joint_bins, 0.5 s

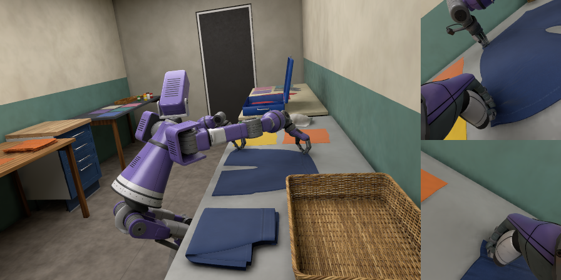R joints 129 22 -101 42 -118 81 -94, 738 -298 14, 0 0 -100, 48 -88 0, 0, tips 15 50 119, 20 57 123, 5 57 122, -12 59 122. L joints 95 34 -50 106 64 -78 6, 557 47 14, 1 -1 -100, -63 77 -1, 0, tips 16 -44 120, 20 -58 124, 4 -57 124, -12 -56 122. Torso joints 254. Base. Camera -531 -1358 608, 51 81 -28, 82 -56 -12

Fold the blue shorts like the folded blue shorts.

129 129 128 130 127 129 130 0 125 110 140 129 138 134 127 130 131 128 123 128 129 128 129 128 129 128 128 0 128 126 127 129 130 128 129 130 127 128 130 128 128 128 128 128
